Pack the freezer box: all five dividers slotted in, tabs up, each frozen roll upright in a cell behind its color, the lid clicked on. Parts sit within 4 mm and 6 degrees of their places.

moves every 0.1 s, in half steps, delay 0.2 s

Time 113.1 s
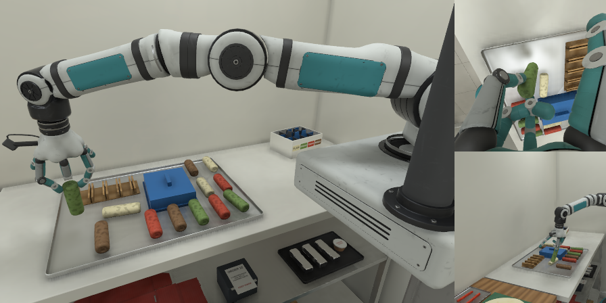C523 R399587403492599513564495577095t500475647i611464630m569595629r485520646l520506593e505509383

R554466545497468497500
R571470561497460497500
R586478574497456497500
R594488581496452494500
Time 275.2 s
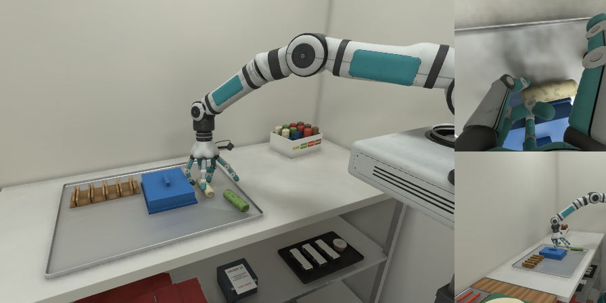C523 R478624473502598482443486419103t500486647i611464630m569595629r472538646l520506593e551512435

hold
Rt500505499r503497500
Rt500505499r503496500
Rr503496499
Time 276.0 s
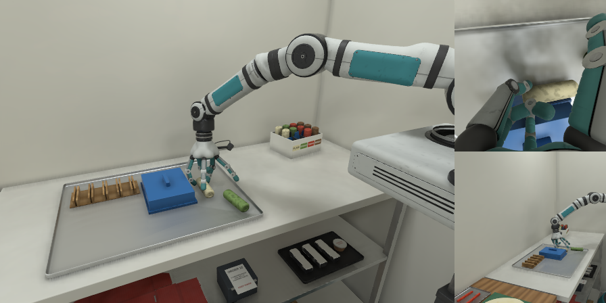C523 R478624473502598482443486419095t500493646i611464630m569595629r476534647l520506593e551513435

hold
hold
R503486497r503494498
R505470493
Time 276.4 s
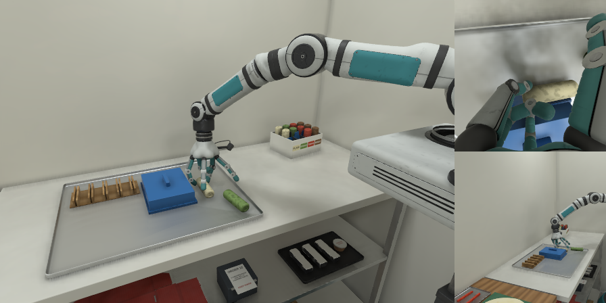C523 R478624473502598482443486419094t500493646i611464630m569595629r476533647l520506593e551513435

R507452486501498498500
R512438479502498494500
R515432469502500494500
R518434462502500494500
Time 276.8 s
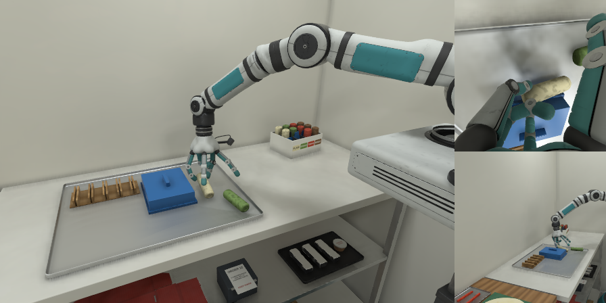C523 R479617471503598482443487419094t500493646i611464630m569595629r475533647l520506593e552507434

R522436457
R525438456501502496500
R529430468503502499500
R533418485
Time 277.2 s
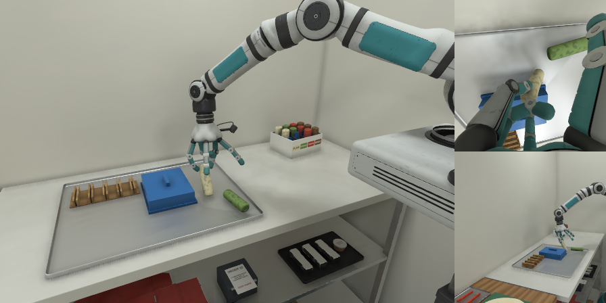C523 R483603463506598484443490419094t500493646i611464630m569595629r475533647l520506593e554492428

R543408511504498501500
R551410536506496502500
R566430558506496502500
R580454572508494503500
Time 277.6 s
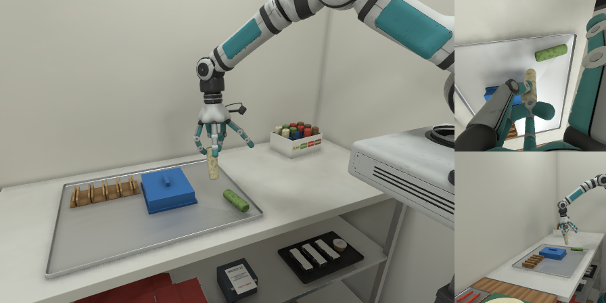C523 R491585462506599487443493418094t500493646i611464630m569595629r475533647l520506593e562475424

R589474582509494503500
R594486586511494504500
R597490589511494506500
R597488589511494506500
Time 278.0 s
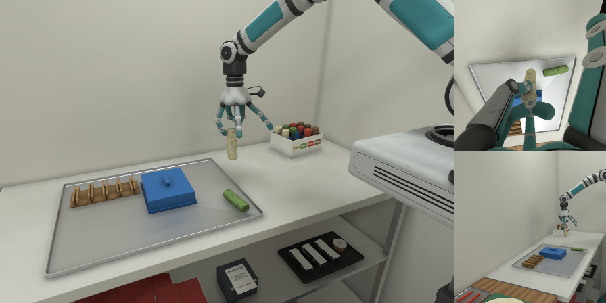C523 R508577479503600494447496415094t500493646i611464630m569595629r475533647l520506593e574465426

R597490589513494505500
R598490587513494505500
R598490587511494506500
R597490589511494506500
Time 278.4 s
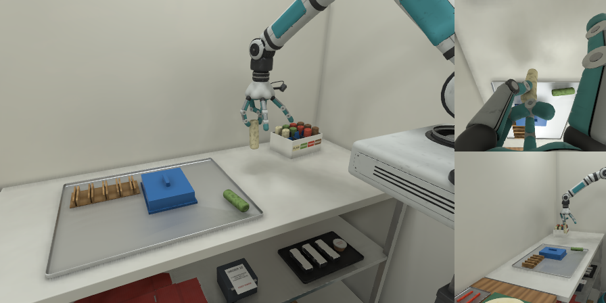C523 R529575499499600502451501413094t500493646i611464630m569595629r475533647l520506593e585460430

R597490589511494506500
R598490587512494507500
R598490587512494507500
R594490586511494506500
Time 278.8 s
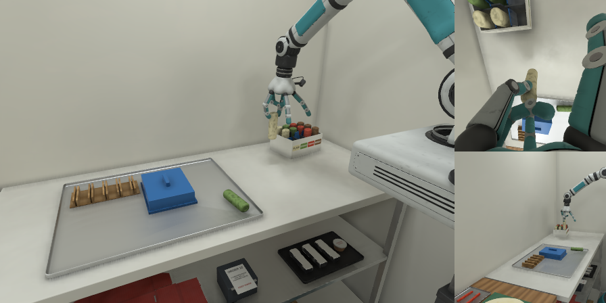C523 R548573517494599508455505411094t500493646i611464630m569595629r475533647l520506593e596458436

R584494578509496505500
R572498565507498505500
R552500545504498501500
R532500524
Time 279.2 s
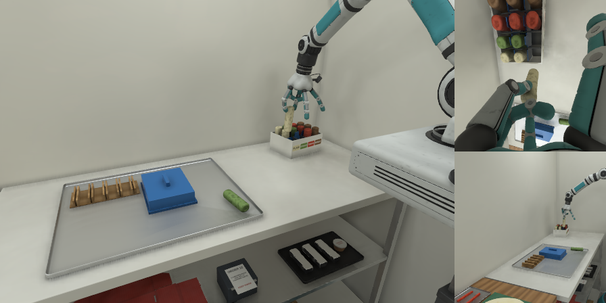C523 R570572538488598516458510410094t500493646i611464630m569595629r475533647l520506593e605460442

R514500509
hold
hold
hold
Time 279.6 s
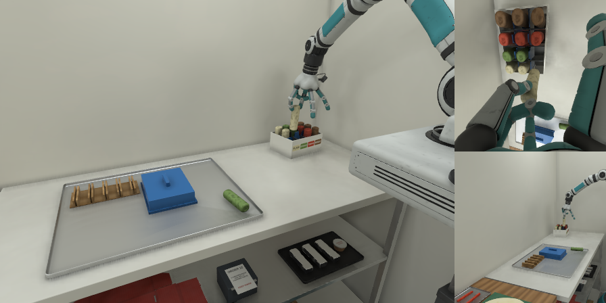C523 R576573543488598517459510409094t500493646i611464630m569595629r475533647l520506593e608463446

hold
R501500498497502497500
R501508498494504493500
R500522500492504493500
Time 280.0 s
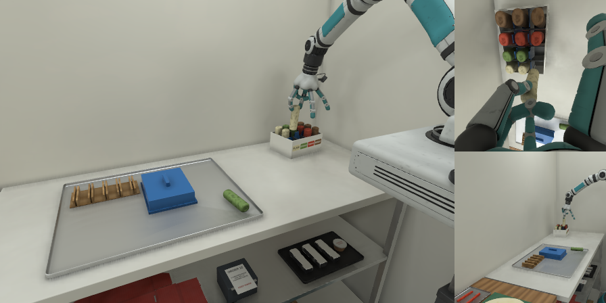C523 R576573543488598517459510410094t500493646i611464630m569595629r475533647l520506593e608463446

R500532500491502495500
R501544498
R501550498
R501556496
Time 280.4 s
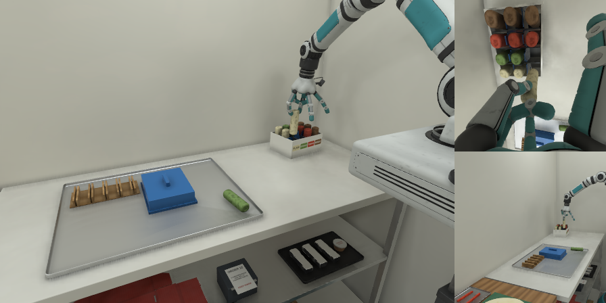C523 R575579543493599511457507410094t500493646i611464630m569595629r475533647l520506593e605467450

R503560499
R503560499
R503554499
R503544499
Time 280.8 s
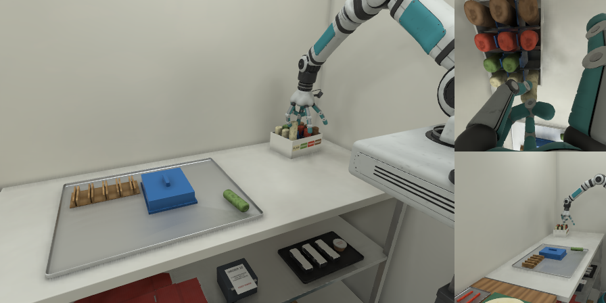C523 R575590543493599511457507410094t500493646i611464630m569595629r475533647l520506593e604473454

R503532499
R501518498
R501508498
hold
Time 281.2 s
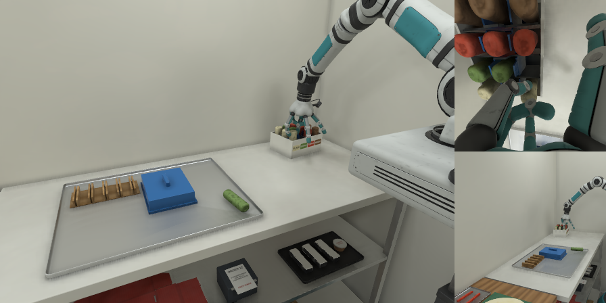C523 R575602543493599511457507410094t500493646i611464630m569595629r475533647l520506593e603478458

hold
R503498499
hold
Rt500496500r497504500
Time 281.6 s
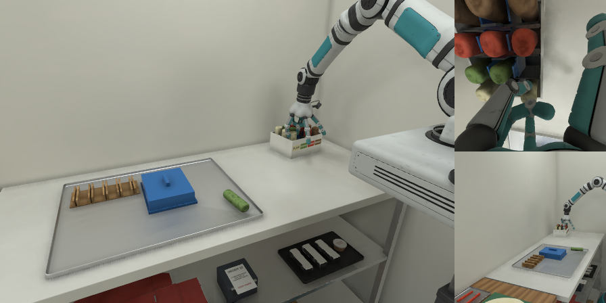C523 R575602543493599511457507410094t500493646i611464630m569595629r475533647l520506593e603479458

hold
Rt500496500r497504500
Rt500496500r497504500
Rt500496500r499502500
